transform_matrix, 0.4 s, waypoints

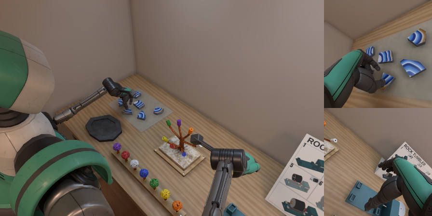R 417 -397 1042, 0 0 -100, 100 0 0, 96, tips 15 -12 123, 21 106 124, 4 106 125, -13 107 122, -28 104 102. L 559 290 834, 1 1 -100, -92 -38 -2, 14, tips 15 -26 125, 15 -67 126, 6 -44 75, -10 -40 66, -21 -39 60. Base. Camera -23 -545 1678, 53 53 -66, 70 -71 -1
right matrix: 0.000 1.000 0.000 0.417 1.000 0.000 0.001 -0.397 0.001 0.000 -1.000 1.042; gripper: 0.096; thumb: 0.015 -0.012 0.123; index: 0.021 0.106 0.124; middle: 0.004 0.106 0.125; ring: -0.013 0.107 0.122; little: -0.028 0.104 0.102
left matrix: 0.384 -0.923 0.014 0.559 -0.923 -0.384 0.013 0.290 -0.006 -0.018 -1.000 0.834; gripper: 0.014; thumb: 0.015 -0.026 0.125; index: 0.015 -0.067 0.126; middle: 0.006 -0.044 0.075; ring: -0.010 -0.040 0.066; little: -0.021 -0.039 0.060
base: 0.000 0.000 0.000

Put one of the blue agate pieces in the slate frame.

right matrix: 0.000 1.000 0.000 0.417 1.000 0.000 0.000 -0.397 0.000 0.000 -1.000 1.042
left matrix: -0.207 -0.978 0.015 0.621 -0.978 0.207 -0.001 0.298 -0.002 -0.015 -1.000 0.824; gripper: 0.041; thumb: 0.015 -0.008 0.125; index: 0.015 -0.085 0.126; middle: 0.006 -0.043 0.075; ring: -0.009 -0.040 0.066
